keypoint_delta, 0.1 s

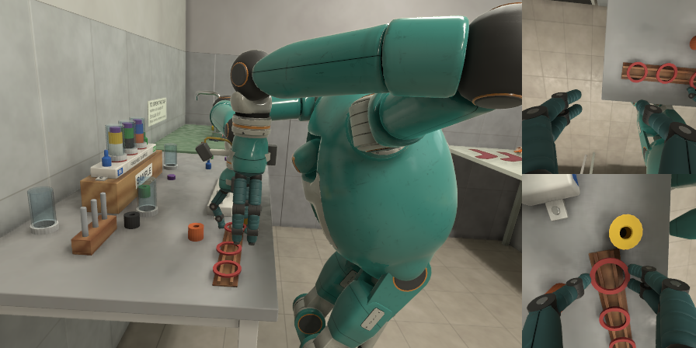R -40 355 761, -1 100 0, 99 1 -13, 50, tips 0 -34 145, 12 34 147, -12 33 147. L -10 233 512, -1 100 0, -3 0 100, 77, tips 0 48 145, 12 -47 147, -12 -47 147. Base. Camera 386, 2 28 96, 100 -7 0

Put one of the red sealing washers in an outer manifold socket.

R499499501516501497485501501t500509499i500492499m500493499 L500500500500500504500500495t500500500
